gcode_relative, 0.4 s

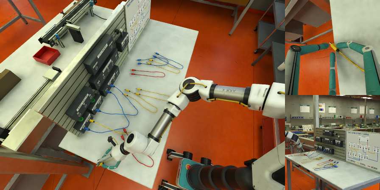R 689 150 27, 55 46 -70, -53 -45 -72, 22, tips 0 -17 199, 16 10 199, -14 8 199. Base. Camera 471 135 899, 14 -47 -87, -95 -32 2

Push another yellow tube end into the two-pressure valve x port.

G91 G1 X2.3 Y0.8 Z-7.0 A0.0 B0.0 C0.0 S23.1
M100 (thumb) 0.0 -5.3 2.5
M100 (index) 4.6 2.7 2.0
M100 (middle) -7.3 3.7 2.8
